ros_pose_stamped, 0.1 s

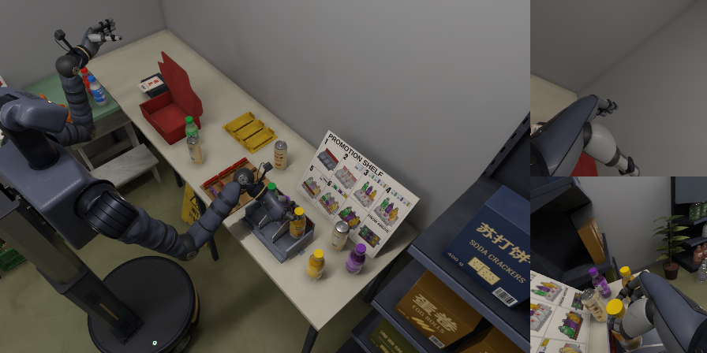R 518 -535 189, 62 -53 -58, -65 -76 1, 15, tips 15 26 124, 15 68 125, 6 45 63, -10 43 55, -22 42 50. L 547 331 543, 92 -40 5, -40 -92 -1, 96, tips 15 12 123, 21 -106 124, 4 -106 125, -13 -107 122, -28 -104 102. Base. Camera -70 -867 1272, 47 38 -80, 62 -78 -1
right_pose: {position: {x: 0.5175, y: -0.5355, z: 0.1893}, orientation: {x: 0.834, y: -0.306, z: 0.430, w: 0.162}}
right_gripper: {position: 0.0151}
right_thumb: {thumb_x: 0.0154, thumb_y: 0.0265, thumb_z: 0.1240}
right_index: {index_x: 0.0148, index_y: 0.0682, index_z: 0.1252}
right_middle: {middle_x: 0.0064, middle_y: 0.0449, middle_z: 0.0631}
right_ring: {ring_x: -0.0100, ring_y: 0.0426, ring_z: 0.0554}
right_little: {little_x: -0.0220, little_y: 0.0419, little_z: 0.0504}
left_pose: {position: {x: 0.5472, y: 0.3310, z: 0.5431}, orientation: {x: 0.675, y: -0.143, z: 0.709, w: 0.145}}
left_gripper: {position: 0.0960}
left_thumb: {thumb_x: 0.0150, thumb_y: 0.0120, thumb_z: 0.1231}
left_index: {index_x: 0.0211, index_y: -0.1056, index_z: 0.1242}
left_middle: {middle_x: 0.0040, middle_y: -0.1062, middle_z: 0.1253}
left_ring: {ring_x: -0.0126, ring_y: -0.1069, ring_z: 0.1215}
left_little: {little_x: -0.0282, little_y: -0.1044, little_z: 0.1022}
base: {forward: 0.0000, left: 0.0000, turn_left: 0.000}

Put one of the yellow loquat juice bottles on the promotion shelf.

right_pose: {position: {x: 0.5236, y: -0.5361, z: 0.1881}, orientation: {x: 0.834, y: -0.306, z: 0.430, w: 0.161}}
right_gripper: {position: 0.0006}
right_thumb: {thumb_x: 0.0164, thumb_y: 0.0425, thumb_z: 0.1200}
right_index: {index_x: 0.0172, index_y: 0.0529, index_z: 0.1210}
right_middle: {middle_x: 0.0064, middle_y: 0.0444, middle_z: 0.0632}
right_ring: {ring_x: -0.0103, ring_y: 0.0424, ring_z: 0.0555}
right_little: {little_x: -0.0216, little_y: 0.0419, little_z: 0.0503}
left_pose: {position: {x: 0.5465, y: 0.3311, z: 0.5432}, orientation: {x: 0.674, y: -0.143, z: 0.710, w: 0.145}}
